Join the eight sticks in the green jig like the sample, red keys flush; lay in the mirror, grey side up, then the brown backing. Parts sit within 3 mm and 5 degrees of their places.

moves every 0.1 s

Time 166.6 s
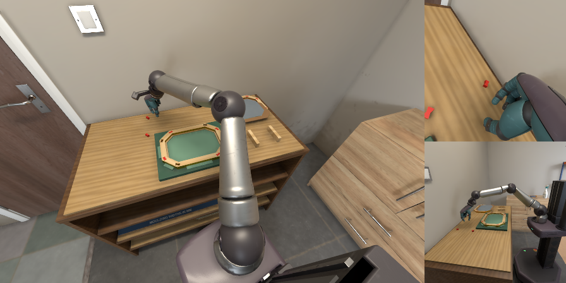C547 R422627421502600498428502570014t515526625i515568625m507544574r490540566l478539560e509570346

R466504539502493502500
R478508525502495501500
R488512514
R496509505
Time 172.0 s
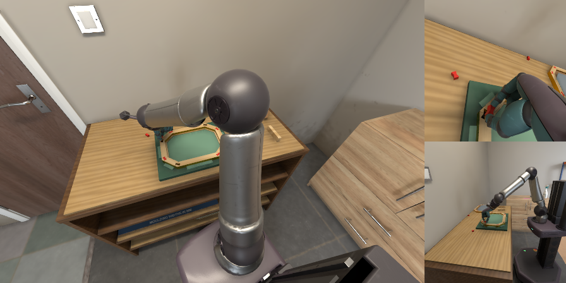C547 R441629379486599501508500600005t515533624i515560625m507545563r489543556l478542551e510535303

R500508499500504499500
R500509498
R500507499
R501505499
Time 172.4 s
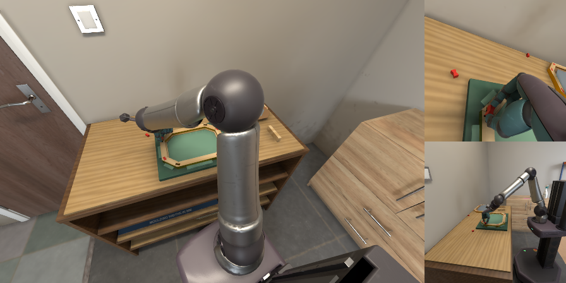C547 R440632379487599502511500599005t515533624i515560625m507545563r489543556l478542551e508536305

hold
R501502499
hold
R502501500
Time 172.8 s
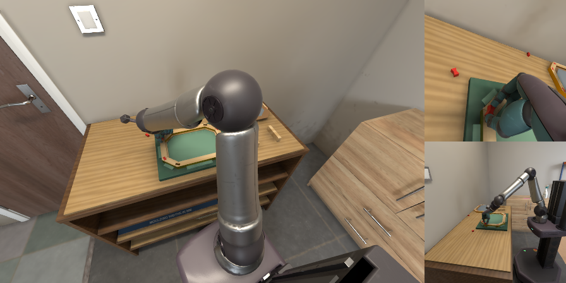C547 R440633379487599501511500599005t515533624i515560625m507545563r489543556l478542551e508536305

R502500500499500499500
R501500500499500496500
R499500500499500493500
R498500499499500490500
